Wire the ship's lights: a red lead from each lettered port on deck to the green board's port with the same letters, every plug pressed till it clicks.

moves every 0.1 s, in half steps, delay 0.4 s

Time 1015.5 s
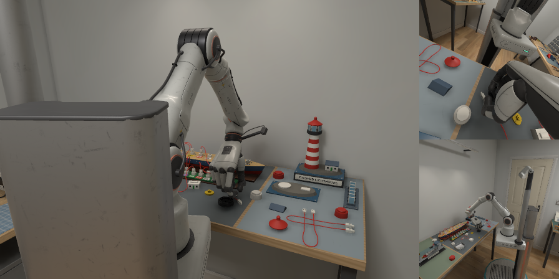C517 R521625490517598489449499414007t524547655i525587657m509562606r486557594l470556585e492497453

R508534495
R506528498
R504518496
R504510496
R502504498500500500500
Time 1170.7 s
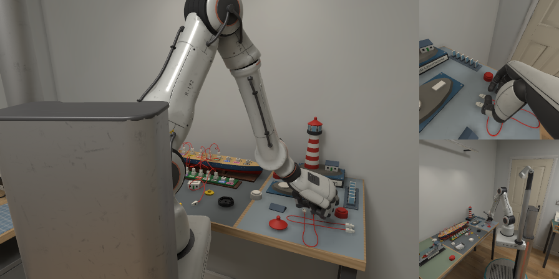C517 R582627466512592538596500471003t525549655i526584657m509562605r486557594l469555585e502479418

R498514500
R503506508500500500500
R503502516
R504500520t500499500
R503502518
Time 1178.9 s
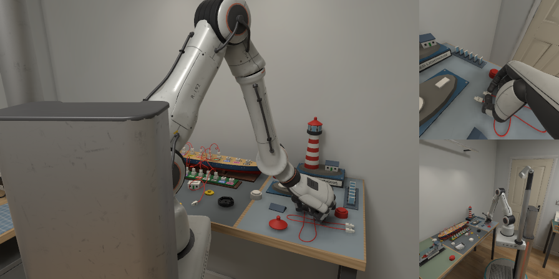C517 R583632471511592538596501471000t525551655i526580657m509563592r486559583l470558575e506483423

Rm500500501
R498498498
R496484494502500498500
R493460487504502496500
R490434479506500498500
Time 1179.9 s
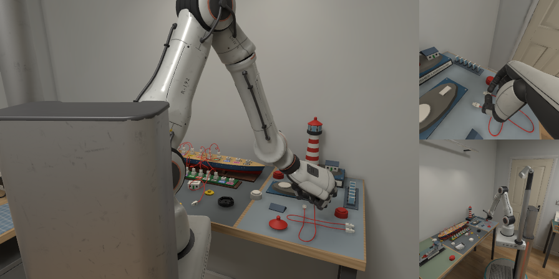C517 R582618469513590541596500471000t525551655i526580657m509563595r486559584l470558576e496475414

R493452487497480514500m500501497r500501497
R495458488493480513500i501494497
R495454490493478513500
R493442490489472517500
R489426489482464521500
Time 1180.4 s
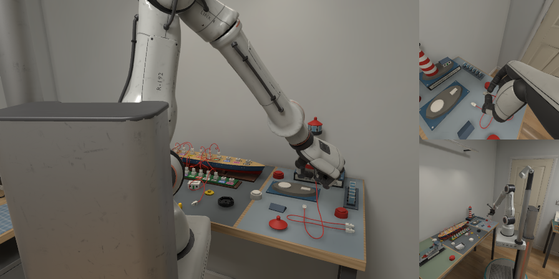C517 R578597463495588548599512488000t525552654i526580657m509563591r485560582l469559574e479469399

R487414489474460522500
R485408487472462522500
R481396485473468518500
R477384484477474510500
R473376484488484495500
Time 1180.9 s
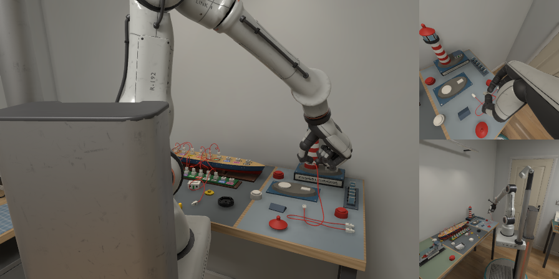C517 R575582460472589535596526510000t525552655i526580657m509564590r486561580l469559573e476468397

R471376488501494484500
R471382490508496479500
R478396496510496479500
R482410499509498483500
R486426501507498485500
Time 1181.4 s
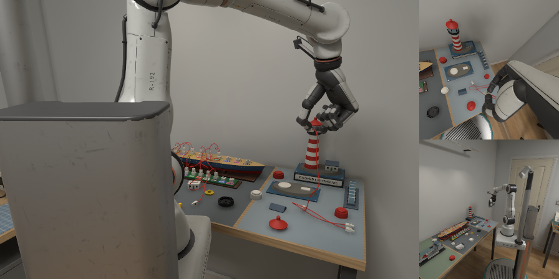C517 R569553454459591507589538526000t525552655i526580657m509564590r486561580l469559573e472468395

R490444501505498490500
R492460501506498494500m500500499l500501499
R496480502504500496500t501505498i501495497
Rt500503499i500497498m500500501l501500500
R500500500t500502499m500499503r500500502l501499502
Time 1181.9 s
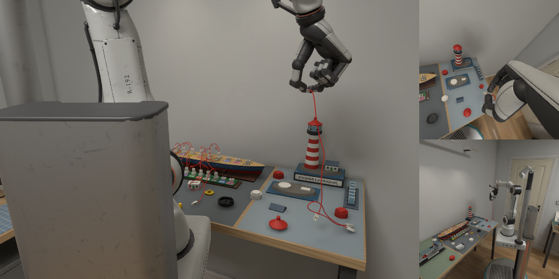C517 R565527453477596514594518530000t525552655i526580657m509564590r486561580l469559573e455469388

R500500500m500499504r500499503l501498503
Rm500499504r500499503
hold
hold
R500500502
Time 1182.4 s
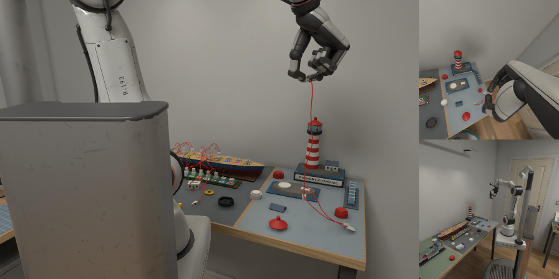C517 R564521453481597516594513531000t525552655i526580657m509563590r486561580l469559573e452469387

Rm500500501r500500501l501500501
hold
hold
hold
hold
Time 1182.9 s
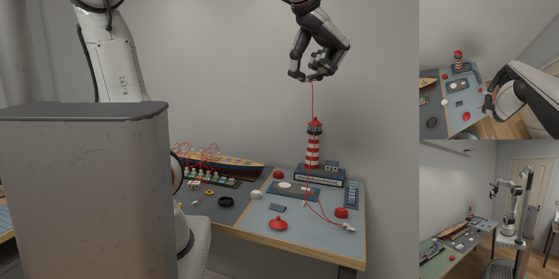C517 R564521454481597516594514531000t525551655i526580657m509562594r486559583l469558575e452469387

hold
hold
hold
hold
hold
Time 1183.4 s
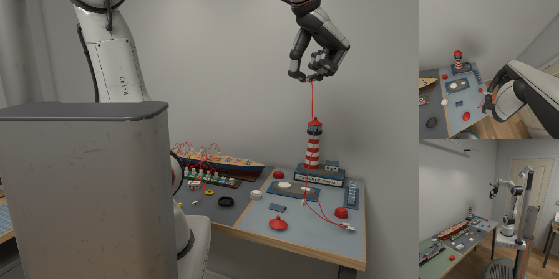C517 R564521454481597516594514531000t525551655i526580657m509562595r486559584l470558576e452469387

hold
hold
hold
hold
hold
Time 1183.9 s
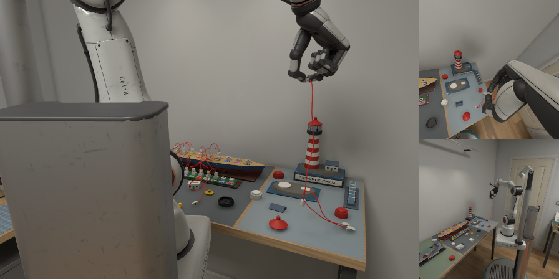C517 R564521454481597516594514531000t525551655i526580657m509562595r486559584l470558576e452469387

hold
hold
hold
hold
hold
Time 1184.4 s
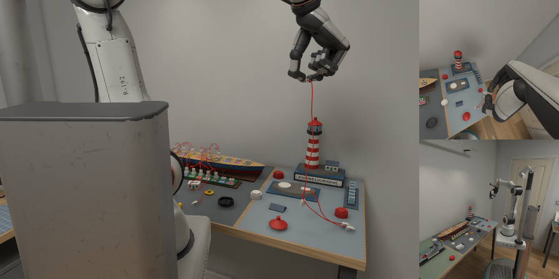C517 R564521454481597516594514531000t525551655i526580657m509562595r486559584l470558576e452469387

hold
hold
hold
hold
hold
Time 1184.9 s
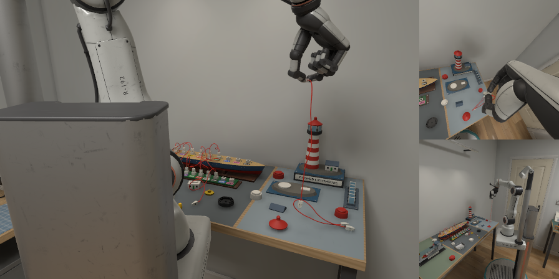C517 R564521454481597516594514531000t525551655i526580657m509562595r486559584l470558576e452469387

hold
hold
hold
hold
R490502503498498502500
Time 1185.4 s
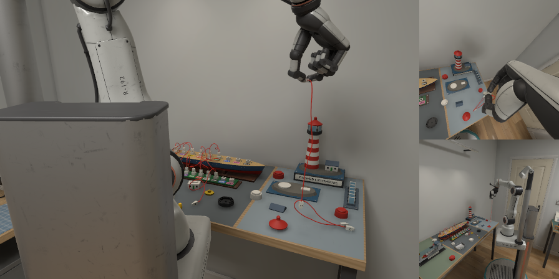C517 R564521454481597516594514531000t525551655i526580657m509562595r486559584l470558576e452469387

R480506506496496504500
R473510510495496510500
R471512510491496517500
R469512512490496521500
R465512517488496523500t501504498i501496498m500501499r500500499
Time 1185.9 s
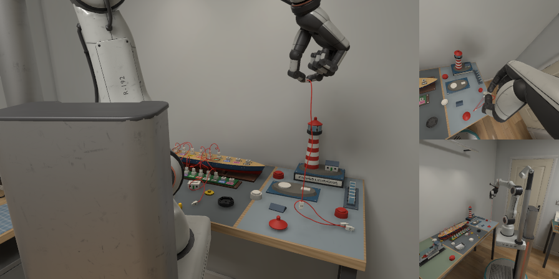C517 R563522454480597516594514531000t525551655i526580657m509562595r486559584l470558576e452469387

R465512517489496519500i501495498m500501498r499500498l500501499
R467510515493494513500t501505498m500501497r499501497l500501498
R471508512496494506500i501494497m500501497r500501497l500501497
R475506510498494502500i501495498m500501497r500501497
R481504508500494502500t500503499i500497498m500500499r500501499
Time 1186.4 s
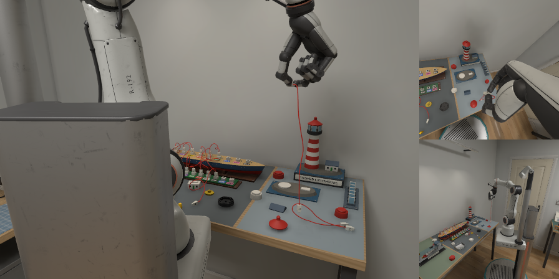C517 R554525457465594507589531532000t525551654i526580657m509562594r486559584l470558576e457469388

R487502507m500499502r500500501l501499501
R494502502m500499503r500499503l501499502
R498500500i501497499m500499503l501499503
Rm500500502
hold
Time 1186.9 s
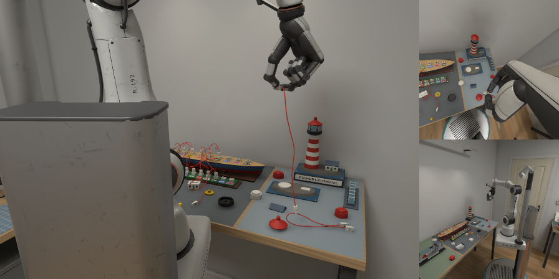C517 R546527460460591502586537536000t525552654i526580657m509564590r486561580l469559573e458469388

hold
hold
hold
hold
hold
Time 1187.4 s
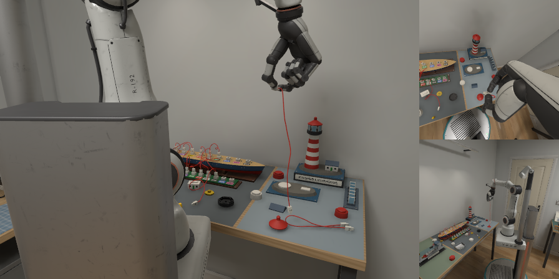C517 R546527460459591502585537536000t525552654i526580657m509563594r486560583l469558576e458469387

hold
hold
hold
hold
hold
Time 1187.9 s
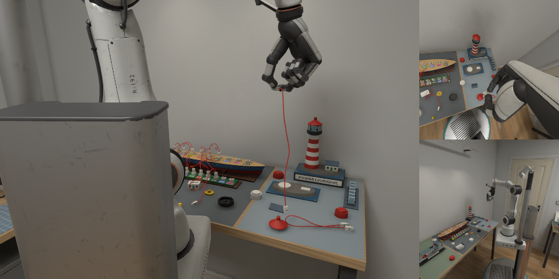C517 R546527460459591502585537536000t525552654i526580657m509563594r486560583l469558576e458469387

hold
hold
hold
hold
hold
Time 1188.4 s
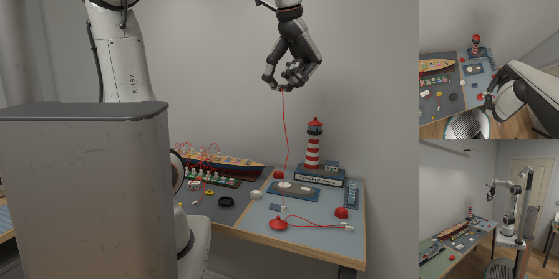C517 R546527460459591502585537536000t525552654i526580657m509563594r486560583l469558576e458469387

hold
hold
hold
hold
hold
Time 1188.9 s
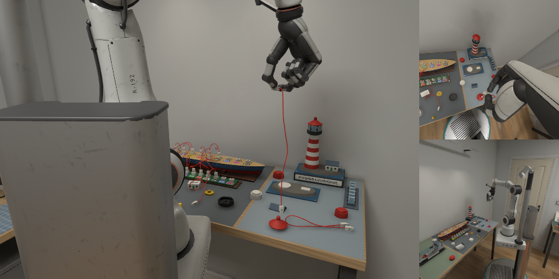C517 R546527460459591502585537536000t525552654i526580657m509563594r486560583l469558576e458469387

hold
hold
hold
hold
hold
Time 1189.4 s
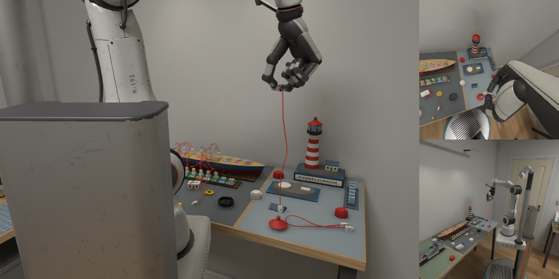C517 R546527460459591502585537536000t525552654i526580657m509563594r486560583l469558576e458469387

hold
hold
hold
R495496516500494498500
R489490535502490496500
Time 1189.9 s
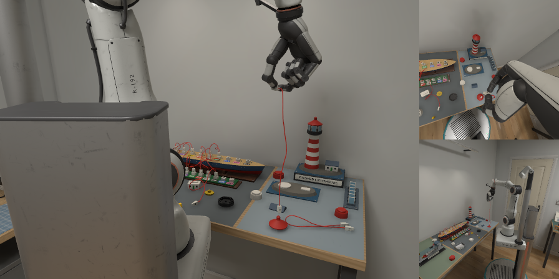C517 R546527460459591502585537536000t525552654i526580657m509563594r486560583l469558576e458469387

R484486551503488492500
R481484560505488488500
R475480566509490481500i500496498m500500501r500500501
R470480573514490475500t501503499m499500500r499500500
R466482573518490473500t501504499i501495497m500500498r500500498l500501499
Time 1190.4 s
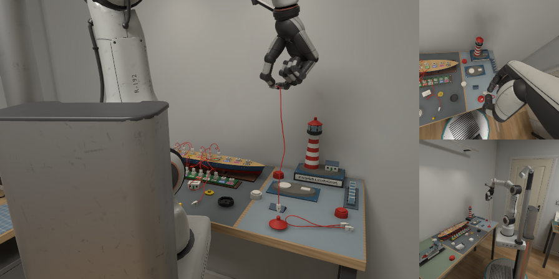C517 R544526465461592500584535541000t525552654i526580657m509563594r486560583l469558576e459468387

R466488573518492475500i501494497m500501497r500501497l500501498
R465490571519492481500t501505498m500501497r500501497l500501497
R462494573517488485500t501506498i501494497m500501497r500501497
R462496575513486491500
R464498573508486497500
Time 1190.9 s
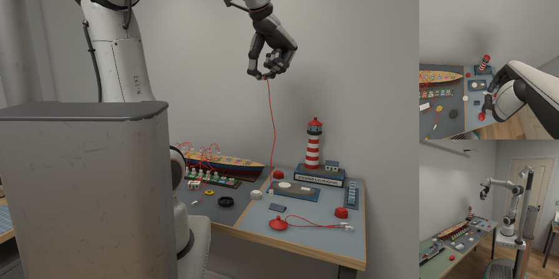C517 R538522485481598506584513552000t525551655i526580657m509563593r486560583l469558575e458469383

R469498569504488500500
R471498562502488500500
R474498552502490502500
R479498542502492502500
R486498531502494500500
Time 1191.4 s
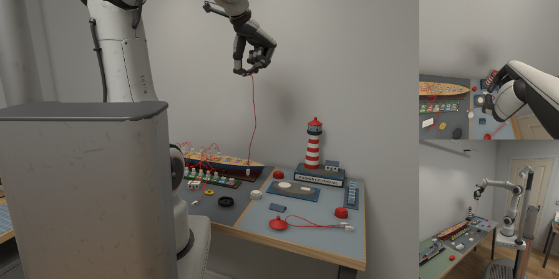C517 R529521505490599513579500562000t525552655i526579657m509564589r486561580l469559573e461469382

R490500523502496500500t500505498i501495497l501501499
R495498510t500503499i500496498l501500500
Rt500502499i500497499m500499502r500500502l501499502
R500498498502500502500m500499504r500499503
Rm500499504r500499503l501499503
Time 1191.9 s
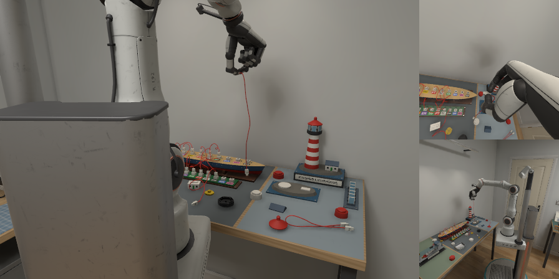C517 R523520518489599512573500568000t525552655i526579657m509564589r486561580l469559573e466468390

hold
hold
hold
hold
R502498496
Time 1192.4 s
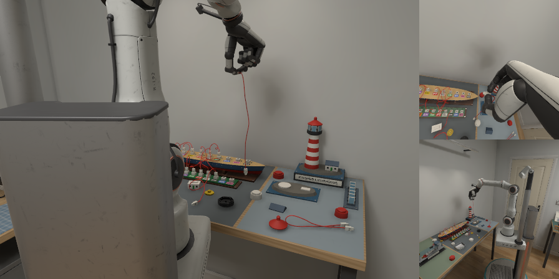C517 R523520519488598513573500568000t525551655i526580657m509563593r486560583l469558575e466468391

hold
Rt500503499m500500502r499500501l500500501
hold
hold
hold
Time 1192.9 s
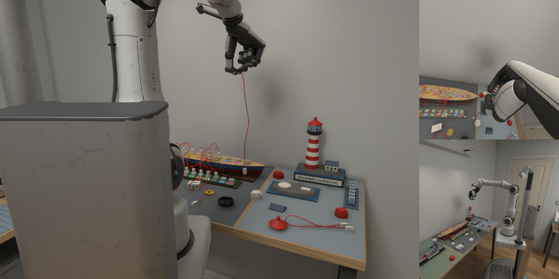C517 R523520519488598513573500568000t525551655i526580657m509563593r486560583l470558576e466468391

hold
hold
hold
hold
R514506501500518500500
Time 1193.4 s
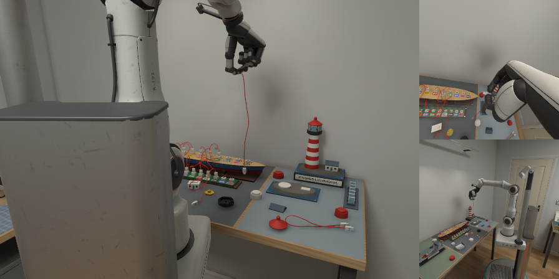C517 R523520519488598513573500568000t525551655i526580657m509563595r485560584l469558577e466468390

R528514504500538500500
R531522506500554500500i501496498
R525524506500564500500t501504498m500500499r500500499l501500499
R520528504500562498500i501495497m500500497r500500498l501500498
R520532502500554498500t501505498m500501496r500501497l501501497
R520542500500536498500i501494497r500501497
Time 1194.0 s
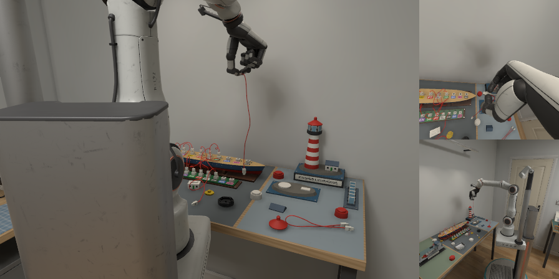C517 R526522519490598514582500557000t525551655i526580657m509563595r485560584l469558577e467468392

R522556498t500506498m500501497r500501497l500501498
R516558499498504500500r500501498
R502550500
R480544504
R463544509t500505498i501495497
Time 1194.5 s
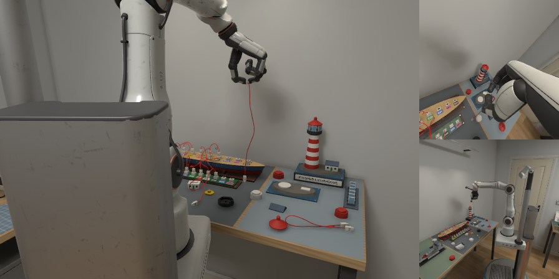C517 R533531520498598518599500511000t525551655i526579657m509563591r486560581l469559574e470468401

R455548514t500503499i500496498
R451558520t500502499i500497498m500499502r500499502l501499501
R449550518504496500500m500499504r500499503l501499502
R449522510510492499500l501499503
R452512502518492499500t501504498i501496498
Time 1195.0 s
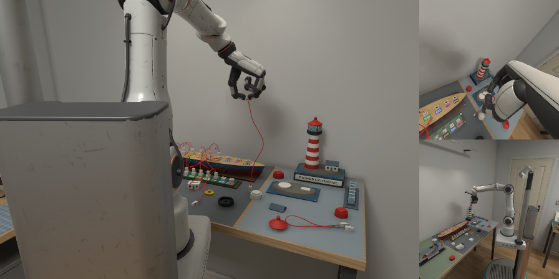C517 R531545521498598517600500509000t525552655i526579657m509564589r486561580l469559573e470469403

R456528501526492502500m500500499r500500499l501500500
R466546501526494504500t501505498i501495498m500501498r500501498l500501498
R484552497521498506500i501494497m500501497r500501497
R496546498511500507500t500506498l500501498
R500536498
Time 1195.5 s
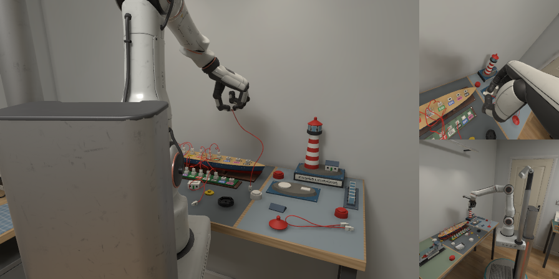C517 R517556526499597524599497513000t525551655i526579657m509563593r486560583l469558575e469468402

R507530510498500506500i501494497m500500499
R516530529497500514500t500504498i501495497r499501499
R523532538500496524500i501496498m500500501r499500500
R521530536506492530500t500503499m500499502r500499502l501499502
R520524531512492529500t501504498m500499502
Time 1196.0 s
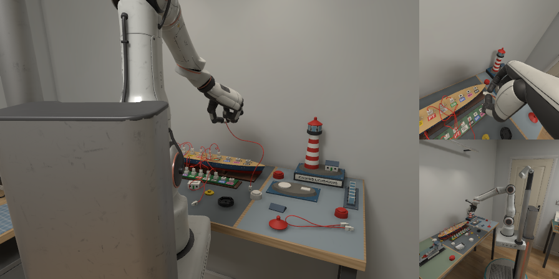C517 R512568527495592538599499515000t525552655i526579657m509564590r486561580l469559573e468468399

R518520525518492525500t501505498m500500501r500500501l501500501
R516520523520494523500i501495498m500501499r500501499l500501499
R514518519521496516500t501506498i501494497r500501498
R511516517523498510500l500500499
R509516515520500504500m500500499
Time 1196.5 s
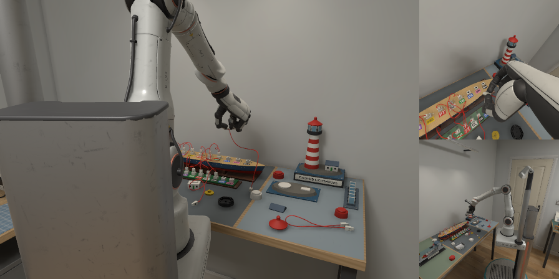C517 R516576536473588540596520519000t525552655i526579657m509563591r486560582l469558574e473470411

R509514513518504501500r499501499l501500499
R507516513518504497500
R509514507512506495500
R508510501506506496500
R502504504506502496500
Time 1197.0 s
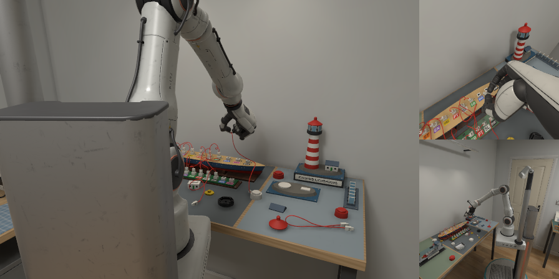C517 R519581543461575554592528528000t525552655i526579657m509564590r486561580l469559573e477471415

R498502504t500504498i500496498
Rt500503499i500497499m500500502r500499501l501499502
Rm500499503r500499503l501499503
Rm500499504r500499503
Ri501497498r500499502l501499502
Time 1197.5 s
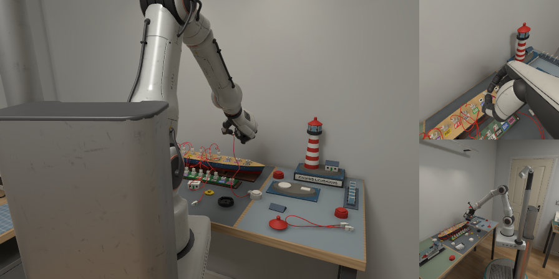C517 R521584546465570562594522527000t525552655i526579657m509564589r485561580l469559572e478472418

hold
hold
hold
hold
hold
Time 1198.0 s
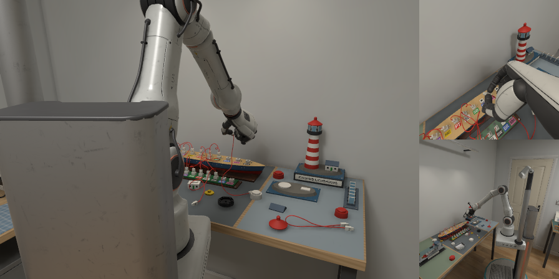C517 R521585547466570563594522527000t525552655i526579657m509563593r486560583l469558575e479472419

hold
hold
hold
hold
hold
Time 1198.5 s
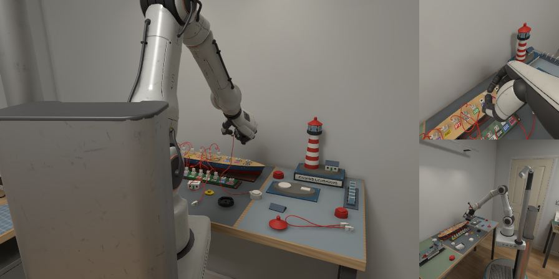C517 R521585547466570563594522527000t525552655i526579657m509563594r486559583l469557576e479472419

hold
R502506506502502500500
R505516514502502498500
R505518518502502498500
R507516517504504498500
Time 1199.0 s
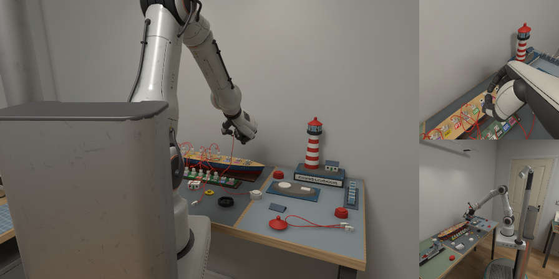C517 R521585547466570563594522527000t525552655i526579657m509563594r486559583l469557576e479472419

R505516516504506494500
R505522516503508492500t501504498i500497499m500500501r500500501
R505522518503510488500
R505522516499512486500
R503518516497512486500m500500499r500500499
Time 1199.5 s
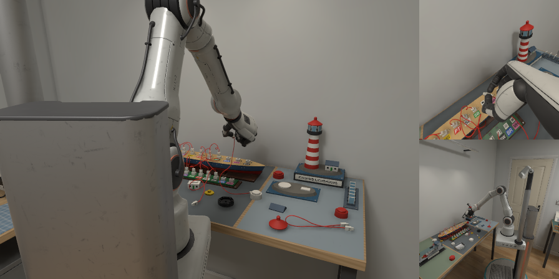C517 R522588551467569564594520526000t525552655i526579657m509563594r486559583l469557576e480474424

R503516512495512488500
R501514508493510490500t500503498
R501512508493510490500m500500501
R501512508493510490500r500500501
R503514508491510493500
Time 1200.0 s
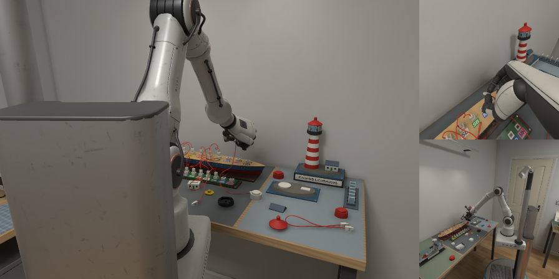C517 R524594556481572567598510517000t525552655i526579657m509563594r486559584l469557576e480478432

R503514510492510495500
R503516510490510495500
R501516510488510495500
R501524510486510497500
R503538510484510499500
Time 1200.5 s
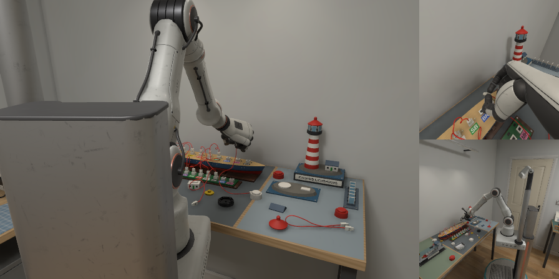C517 R526599558494578562600502508000t525552655i526579657m509563594r486559584l469557576e478481438

R503542510486508501500t501504498
R502534504492504501500i501496498m500500499r500500499
R500516500m500501498r500501498l500501499
R500502498t500503499i500497499m500500499r500500499
hold
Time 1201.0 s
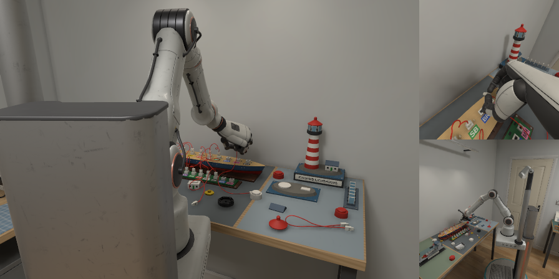C517 R527607561501586552600500498000t525552655i526579657m509563594r486559584l469557576e478487447

Rm500500501l501500501
R500500498m500500501r500500501
R500506498502500500500i501497498
R500514496504498500500
R500516496
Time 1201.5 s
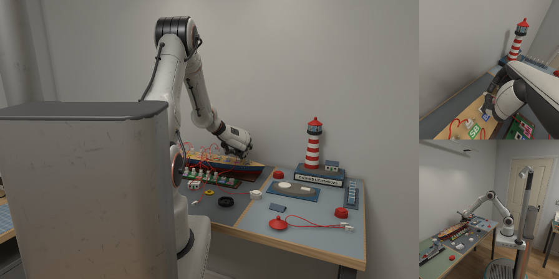C517 R527612561502587549600500496000t525552655i526579657m510563593r486560583l469558575e478490450

R500514498
R500512498
R500512498
R500514498t500504498
R500516498i500496498r499500499l500500499
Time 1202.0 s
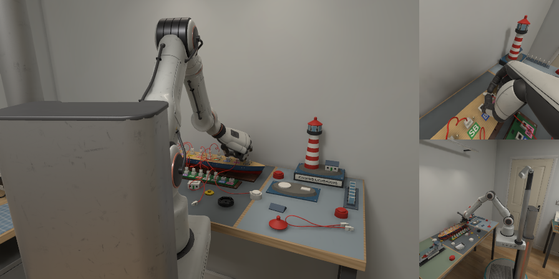C517 R527615561502587550600500497000t525552655i526579657m510563594r486560584l469558576e478491451

R502512496506500500500t499505498i500495497m500500498r499500498
R502508494514500501500t500506498i501495498m500501497r500501497l500501498
R502508494518500501500t500507498i501494498m500501497r500501497l500501498
R502508496518500501500m500501497l500501498
R502508496512500501500r500501498
